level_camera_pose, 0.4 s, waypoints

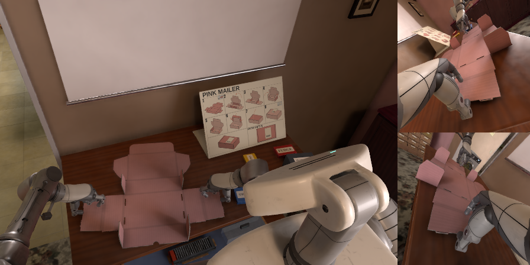R 115 967 661, -13 99 3, -97 -13 21, 31, tips 14 16 123, 17 81 123, 6 47 80, -10 44 71. L -339 967 596, 11 99 6, -87 13 -47, 31, tips 14 -16 123, 17 -80 124, 6 -47 80, -11 -43 71. Base. Camera 1745, 4 68 73, 100 -6 0
R529742415487599503403487521031t500500500i500500500m500500500r500500500 L415742399511599506413513453031t500500500i500500500m500500500r500500500 B500500500

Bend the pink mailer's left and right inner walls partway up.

R524735414487599503403487521020t502512498m500500499 L420736400512599506413513453019t502489498
